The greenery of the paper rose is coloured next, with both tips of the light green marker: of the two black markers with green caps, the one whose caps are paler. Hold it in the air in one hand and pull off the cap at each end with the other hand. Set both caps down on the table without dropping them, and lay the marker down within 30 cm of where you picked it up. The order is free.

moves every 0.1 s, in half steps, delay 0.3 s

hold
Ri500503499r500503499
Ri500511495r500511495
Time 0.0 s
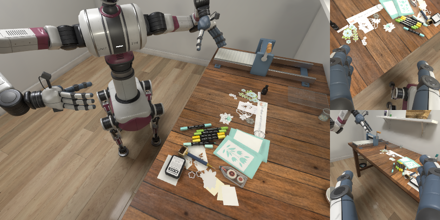C545 R429602384593512535537482409126t500425645i523574647m500574647r477574647e323568417 L561606481521577440410491458126t500576645i523426647m500426647r477426647e552611577

Ri500517491r500517491
Ri500520489r500520489
hold
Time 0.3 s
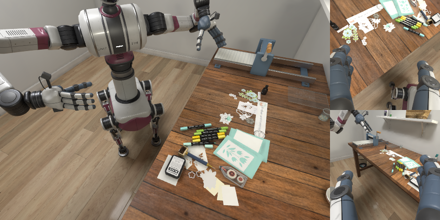C545 R429602384593512535537482409126t500425645i523575646m500574647r477575646e323568417 L561606481521577440410491458126t500576645i523426647m500426647r477426647e552611577

Ri500513491r500513491
hold
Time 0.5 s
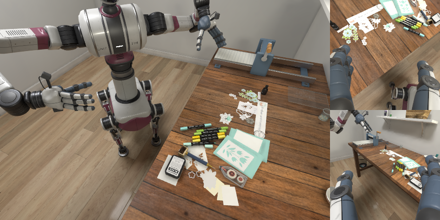C545 R429602384593512535537482409126t500425645i523585641m500574647r477585641e323568417 L561606481521577440410491458126t500576645i523426647m500426647r477426647e552611577

hold
Ri500504496r500504496 L499500497500502500500t500499500i500501500m500501500r500501500
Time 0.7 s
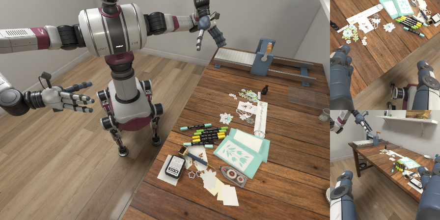C545 R429602384593512535537482409126t500424645i523596635m500574647r477596635e323568417 L561606481521577440410491458126t500576645i523426647m500426647r477426647e552611577

L498506482505510498500t500491500i500509500m500509500r500509500
Ri500504497r500504497 L496510462509522495500t500488500i500512500m500512500r500512500
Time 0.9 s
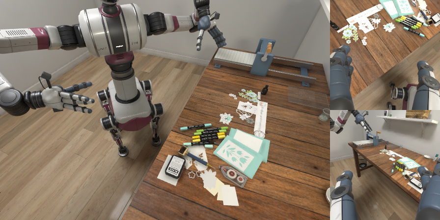C545 R429602384593512535537482409126t500424645i523599632m500574647r477599632e323568417 L561606481521577440410491458126t500576645i523426647m500426647r477426647e552611577

L493516441513534494500t500489500i500511500m500511500r500511500
L490520427516542493500t500491500i500511500m500511500r500511500
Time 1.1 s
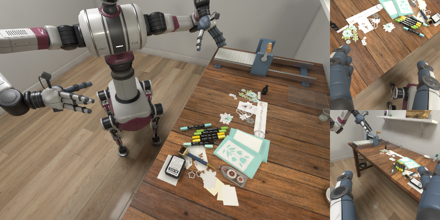C545 R429602384593512535537482409126t500424645i523600632m500574647r477600632e323568417 L561606480520577440409491459126t500575645i523427647m500427647r477427647e552611577

Ri500501499r500501499 L491522419518546492500t500493500i500511500m500511500r500511500
L490522416518548492500t500494500i500511500m500511500r500511500
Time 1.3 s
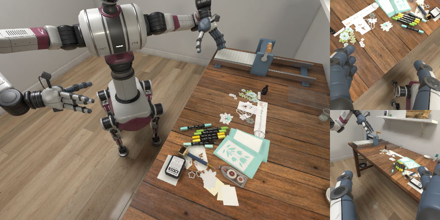C545 R429602384593512535537482409126t500424645i523600631m500574647r477600631e323568417 L561608476516579441406495467113t500567645i523436647m500436647r477436647e555609575

L491522415518548492500t500494500i500511500m500511500r500511500
L491522415518548492500t500493500i500511500m500511500r500511500
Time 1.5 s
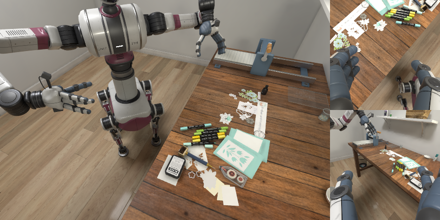C545 R429602384593512535537482409126t500424645i523603629m500574647r477603629e323568417 L560610468509583445402499482104t500562646i523441647m500441647r477441647e560604570

L488522416516548491500t500492499i500511500m500511500r500511500
L488522416516548491500t500491499i500512500m500512500r500512500
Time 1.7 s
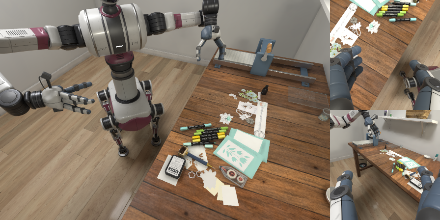C545 R429602384593512535537482409126t500424645i523603629m500574647r477603629e323568417 L558613459502586450400502500093t500559646i523448647m500448647r477448647e566598562

L488522416518548492500t500490500i500512500m500512500r500512500
L489522414518548492500t500490500i500512500m500512500r500512500
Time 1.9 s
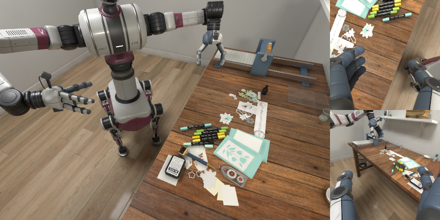C545 R429602384593512535537482409126t500424645i523602629m500574647r477602629e323568417 L557615450496590456402504518084t500556646i523454647m500454647r477454647e571592552

L489522414516548491500t500490500i500512500m500512500r500512500
L488522416516548491500t500490500i500506500m500506500r500506500
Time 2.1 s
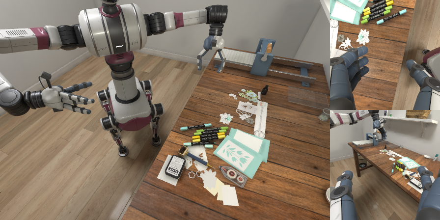C545 R429602384593512535537482409126t500424645i523602629m500574647r477602629e323568417 L556618442491593463406505535072t500551645i523461647m500461647r477461647e574587541

L488522416517548490500t500489500i500506500m500506500r500506500
L489522414517548490500t500488500
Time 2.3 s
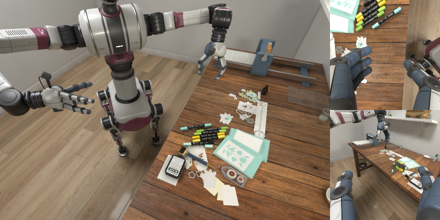C545 R429602384593512535537482409126t500424645i523602629m500574647r477602629e323568417 L555620433488595472414504551061t500546645i523468647m500468647r477468647e576582529

L488522416518548492500t500488500e470488376
L488522416518548492500t500495499i500504499m500504499r500504499e459494376
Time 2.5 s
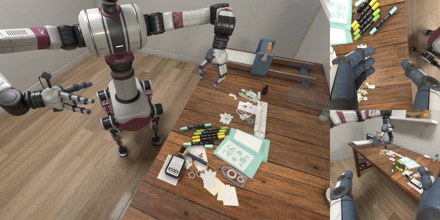C545 R429602384593512535537482409126t500424645i523602629m500574647r477602629e323568417 L554622424487597480425503566051t500541645i523472647m500472647r477472647e575579516

L488524416516548491500t500484495i500509497m500509497r500509497e448498376
L487522415517546490500t500495498i500502499m500502499r500502499e435496377
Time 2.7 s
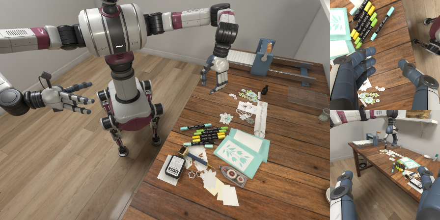C545 R429602384593512535537482409126t500424645i523602629m500574647r477602629e323568417 L552625415487599489438500578042t500534645i523474647m500474647r477474647e573576503

L486524417517546490500t500498501i500497501m500497501r500497501e424504382
L488524418514542491500t500503502e416510387
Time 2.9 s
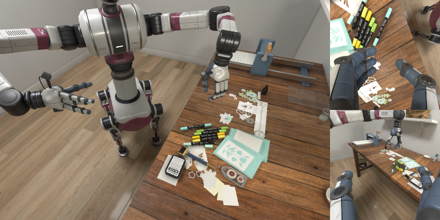C545 R429602384593512535537482409126t500424645i523602629m500574647r477602629e323568417 L551627406488599499452496588036t500530645i523476647m500476647r477476647e569575489

L491518432511532494500e422514409
L493512452507522494500i500499500m500499500r500499500
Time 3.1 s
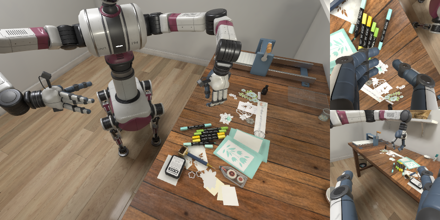C545 R429602384593512535537482409126t500424645i523602629m500574647r477602629e323567417 L550629398492599507467491594026t500524643i523480645m500480645r477480645e562575476

L498506473
L500502489501504498500
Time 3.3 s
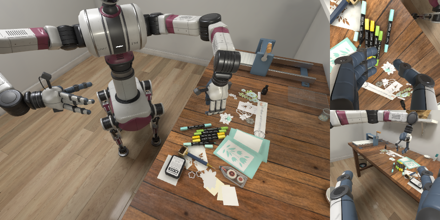C545 R429602384593512535537482409126t500424645i523602629m500574647r477602629e323568417 L549632390495599513481486597033t500526645i523476647m500476647r477476647e553576464

hold
hold
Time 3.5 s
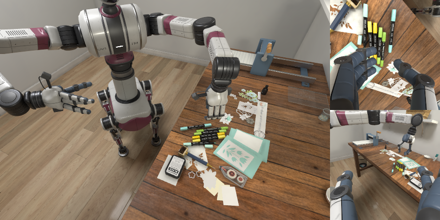C545 R429602384593512535537482409126t500424645i523602629m500574647r477602629e323568417 L548633386498599516488484598034t500527645i523475647m500475647r477475647e546578457

hold
hold
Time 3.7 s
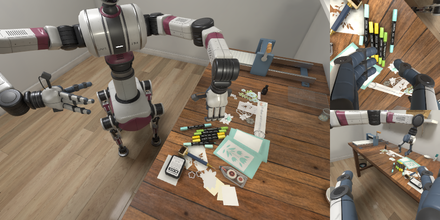C545 R429602384593512535537482409126t500424645i523602629m500574647r477602629e323568417 L548633385498599516488484598034t500527645i523475647m500475647r477475647e544578455

hold
L502500501
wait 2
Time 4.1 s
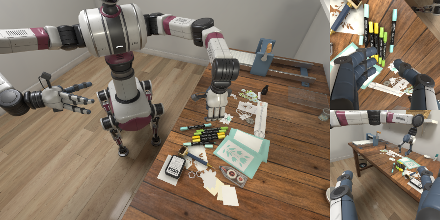C545 R429602384593512535537482409126t500424645i523602629m500574647r477602629e323568417 L548633385498599516488484598034t500527645i523475647m500475647r477475647e544578455

hold
R501508498 L500508500e502494501
R501526496502500501500e499524491 L501528498502500501500e504488495
R502546494504500501500e493548486 L501550496e510488491
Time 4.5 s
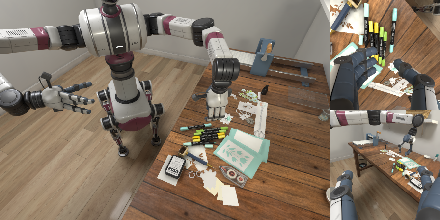C545 R429602384593512535537482409126t500424645i523602629m500574647r477602629e323568417 L548633385498599516488484598034t500527645i523475647m500475647r477475647e544578455

R500558494504500501500e489562485 L501562496504500501500e513492488
R500560496e486564486 L501562498e513490488
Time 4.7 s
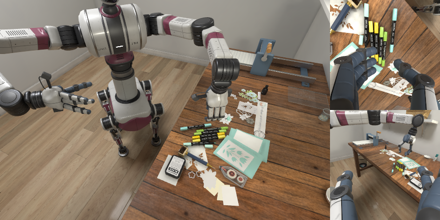C545 R429603384593512535537482409126t500424645i523602629m500574647r477602629e323568417 L548634385498599516488484598034t500527645i523475647m500475647r477475647e545577455

R500550500e483564489 L499550502e514492491
R499546502e482566491 L499544502e512494492
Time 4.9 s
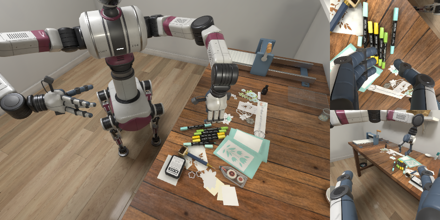C545 R429608384593512536537484409126t500424645i523602629m500574647r477602629e323573415 L548639385498599517488483598034t500527645i523475647m500475647r477475647e545576454

R499538502e483564495 L502536501e507492494
R499532504498500499500e482562497 L501528503498500499500e499486493
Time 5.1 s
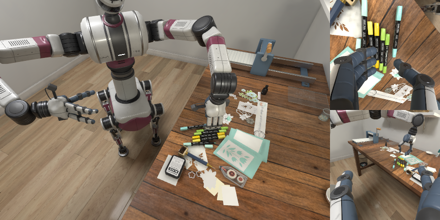C545 R429615383593512536537484409126t500424645i523602629m500574647r477602629e321579414 L548647385498598518489482598034t500527645i523475647m500475647r477475647e546576452

R499518504496500499500e480560501 L499514502496500499500e493480497
R498502506e485540505 L499496502496500499500e483470500
